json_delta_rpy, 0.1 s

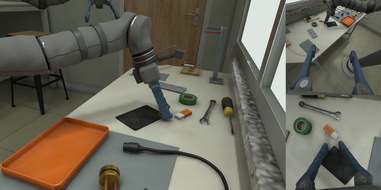R 739 -195 17, 41 -3 -91, -8 -100 0, 39. L 534 263 233, 16 -78 -61, -98 -18 -2, 124. Camera 591 -743 318, 13 90 -41, 99 -11 5

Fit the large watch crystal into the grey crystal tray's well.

{"right": {"position": {"x": 0.1, "y": 0.3, "z": -0.5}, "grip": 0.23}}
